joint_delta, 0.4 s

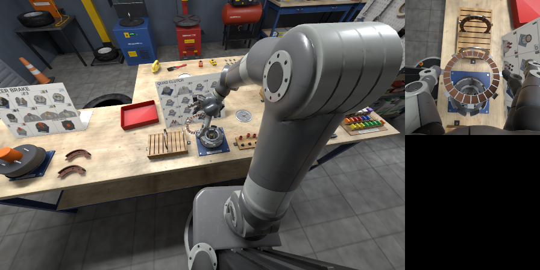R joints -5 10 -2 118 17 71 -46, 481 162 196, -7 51 -86, 99 13 0, 134, tips 0 -81 176, 30 111 168, 0 76 178, -30 111 168. Torso joints 747. Camera 13 154 746, 58 -2 -82, -4 -100 0

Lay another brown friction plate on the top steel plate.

R642613481491568638219486t500504501i500501499m500494501r500500500
